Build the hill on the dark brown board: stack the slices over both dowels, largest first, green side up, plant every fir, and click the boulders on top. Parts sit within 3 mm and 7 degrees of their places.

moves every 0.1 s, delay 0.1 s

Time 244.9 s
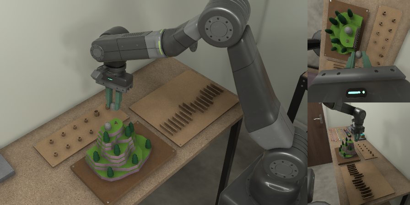C543 R467702457490598482412500547021e541601423

R506495474
R504504484500499500500
R503505493
R502502498500500500500
hold
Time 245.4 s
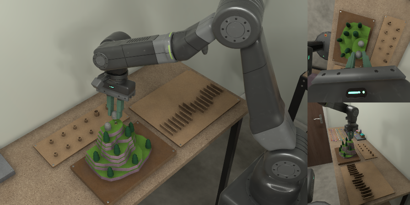C543 R469700445491598482411500546021e546597417

R501499500
R501499500
R501503500
R501508501
R501509501
R501508500
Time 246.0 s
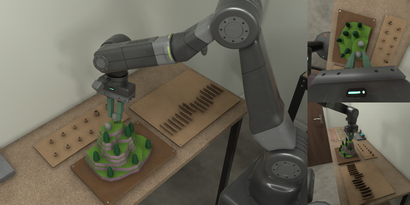C543 R469702446491598482412500547021e545598417

R501507499
R501506499
R501505500
R501504500
hold
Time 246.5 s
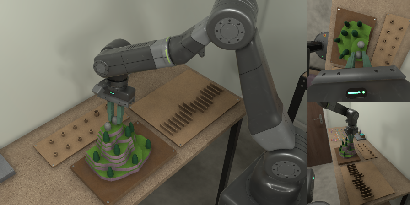C543 R469706445491598482412500547021e543599418

hold
hold
R502500500500500500510
R502500500500500500509
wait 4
R501496499503500499500
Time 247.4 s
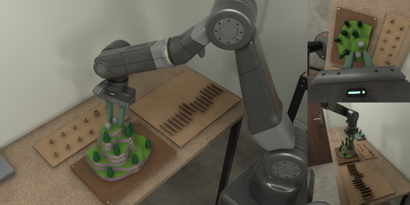C543 R469707446491598482412500547030e543599418

R501490500508500497500
R501485500511500495500
R501484500512500494500
R502488500509500495500
R502494500505500498500
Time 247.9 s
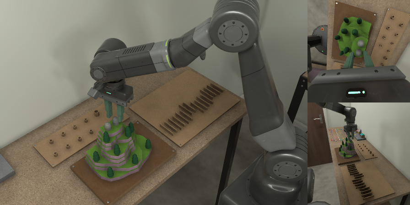C543 R469702446498600496412500547030e543598414

hold
hold
R501499500500500500470
hold
hold
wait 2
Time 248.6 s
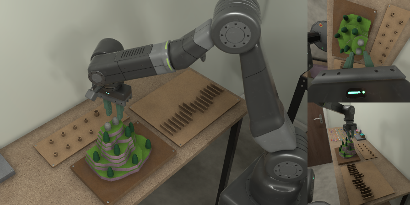C543 R469700446500600500412500547022e544598413

hold
R501501500
R502503500
R502504500
hold
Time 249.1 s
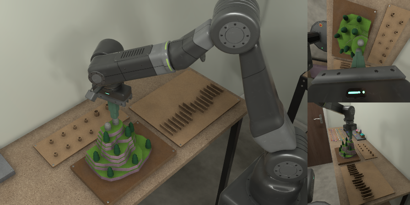C543 R469701446500600500412500547000e543598413

R501501500
hold
hold
R501502500
R501504500
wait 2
R502505499
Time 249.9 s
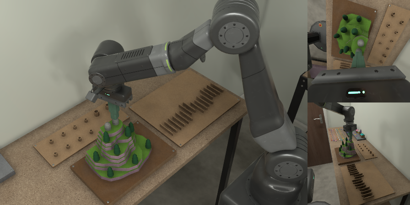C543 R469702446499600501412499547000e543598413

R502506499
hold
R501506500
hold
hold
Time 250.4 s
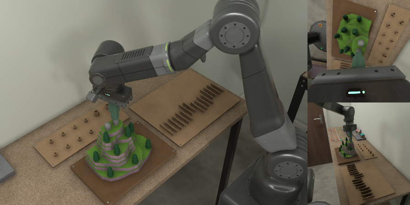C543 R469702446499600501412499547000e543598413

R501507500
R501508500
R501508500499500499500
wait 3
R502509500
hold
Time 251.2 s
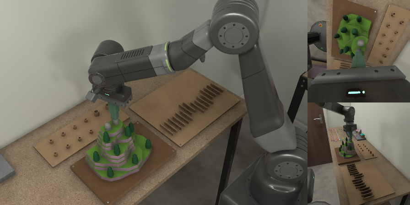C543 R469702446499600500412499547000e543598413

hold
hold
R501504499
R501501499
R501500500
hold
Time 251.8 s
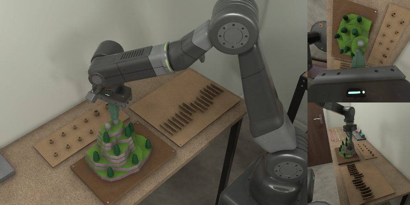C543 R469702446500600500412500547000e543598413

hold
hold
R504486499500503500540
R508474498500506500540
R513472496500511501540
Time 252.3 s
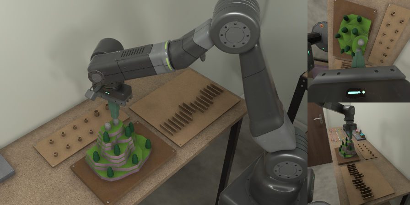C543 R469698445500600500413500549000e544598413

R517480495500515501540
R519484494500517500540
R519485494500517499533
R518485495500517500500
R518486495500518500500
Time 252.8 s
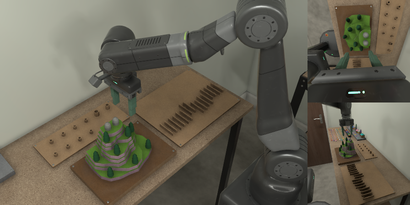C543 R478688443500600500430500572061e555593410

R519486495500518500500
R519486494500517500500
R518486495500516500500
R517487495499515500500
R514489496499513500500
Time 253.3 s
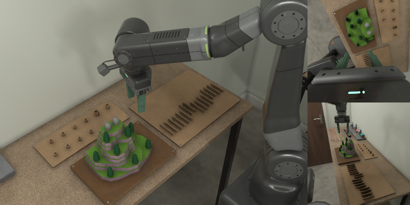C543 R487681440500600500456500590061e566589407

R511491497500510500500
R506496498500506499500
hold
R500500500500500500500
hold
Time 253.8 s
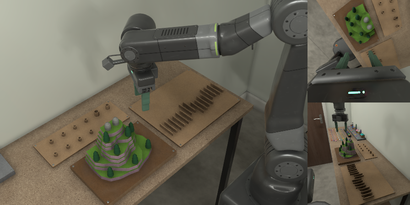C543 R491678438500600500468500595061e571588406

hold
hold
hold
hold
hold
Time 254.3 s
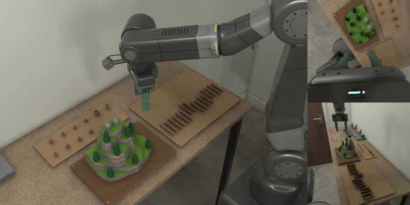C543 R491678438500600500468500595061e572588406

hold
hold
hold
hold
hold
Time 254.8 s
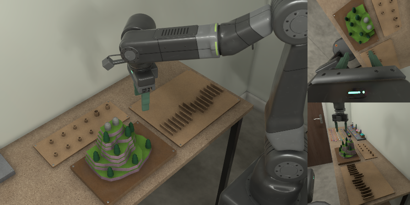C543 R491678438500600500468500595061e572588406

done
